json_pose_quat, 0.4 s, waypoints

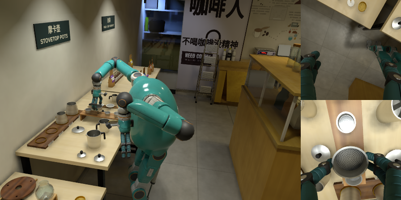R 337 -261 974, 0 1 -100, 45 89 1, 63, tips 0 -43 145, 12 37 146, -12 38 146. L 201 488 1110, 0 1 -100, 3 -100 -1, 126, tips 0 75 145, 12 -74 147, -12 -74 147. Base. Camera 289 1392 1734, -20 -90 -39, -98 20 5
{"right": {"position": [0.337, -0.261, 0.974], "rotation": [0.001, 0.234, 0.972, 0.004], "gripper": 0.063, "thumb": [0.000, -0.043, 0.145], "index": [0.012, 0.037, 0.146], "middle": [-0.012, 0.038, 0.146]}, "left": {"position": [0.201, 0.488, 1.110], "rotation": [0.004, -1.000, -0.016, 0.001], "gripper": 0.126, "thumb": [0.000, 0.075, 0.145], "index": [0.012, -0.074, 0.147], "middle": [-0.012, -0.074, 0.147]}, "base": [0.000, 0.000, 0.000]}

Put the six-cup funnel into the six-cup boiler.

{"right": {"position": [0.382, -0.286, 1.041], "rotation": [0.000, 0.235, 0.972, 0.010], "gripper": 0.048, "thumb": [0.000, -0.034, 0.145], "index": [0.012, 0.030, 0.146], "middle": [-0.012, 0.029, 0.145]}}
